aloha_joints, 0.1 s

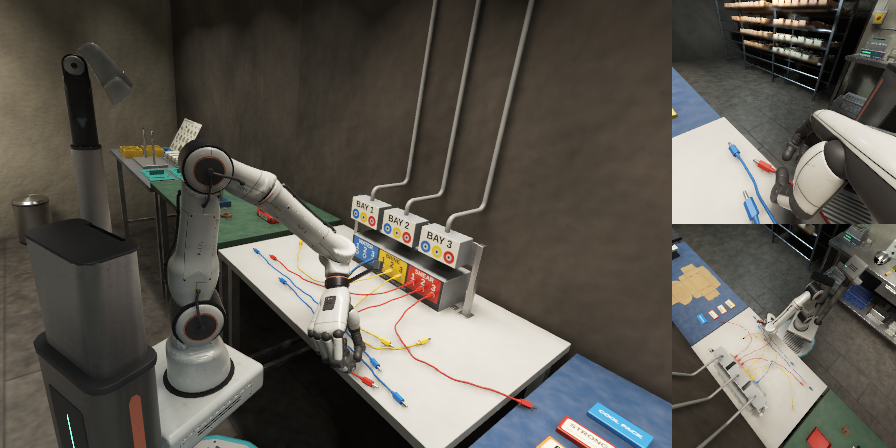R joints 32 -1 133 -70 89 149, 245 -342 34, 3 -47 -88, -100 -9 1, 4, tips 25 48 155, 25 85 156, 9 62 105, -14 57 94, -30 56 85. Torso joints 372. Base. Camera -457 -654 686, 81 47 -35, 52 -85 9
[0.557, -0.026, 2.323, -1.215, 1.545, 2.594, 0.03, 0.025, 0.048, 0.155, 0.025, 0.085, 0.156, 0.009, 0.062, 0.105, -0.014, 0.057, 0.094, -0.030, 0.056, 0.085, 0.372, 0.000, 0.000, 0.000]

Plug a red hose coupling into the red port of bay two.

[0.559, -0.017, 2.321, -1.213, 1.543, 2.605, 0.03, 0.024, 0.047, 0.154, 0.025, 0.085, 0.156, 0.009, 0.062, 0.105, -0.014, 0.057, 0.094, -0.030, 0.056, 0.085, 0.372, 0.000, 0.000, 0.001]
